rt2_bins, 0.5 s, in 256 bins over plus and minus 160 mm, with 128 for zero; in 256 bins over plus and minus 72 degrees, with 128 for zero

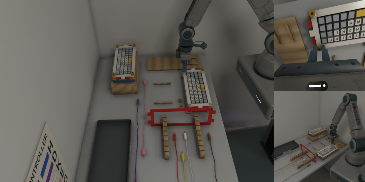R 414 -186 60, -1 0 -100, 23 97 -1, 13. Base. Camera 738 931 980, -4 -73 -68, -99 12 -7

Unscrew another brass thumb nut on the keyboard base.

0 127 129 127 129 128 228 255 128 128 128
